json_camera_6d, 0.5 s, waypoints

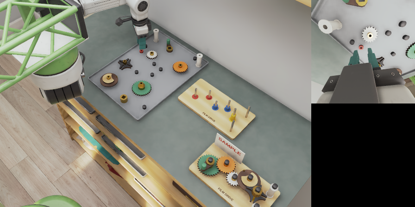R -64 -269 1497, 2 61 80, 27 76 -59, 29. Base. Camera 1916, -2 -60 -80
{"arm": {"position": [-0.064, -0.269, 1.497], "rotation": [0.961, -0.230, 0.151, 0.275, 0.762, -0.587], "gripper": 0.029}, "base": [0.000, 0.000, 0.000]}

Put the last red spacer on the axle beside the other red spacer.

{"arm": {"position": [-0.069, -0.268, 1.507], "rotation": [0.964, -0.223, 0.145, 0.265, 0.768, -0.583], "gripper": 0.029}, "base": [0.000, 0.000, 0.000]}
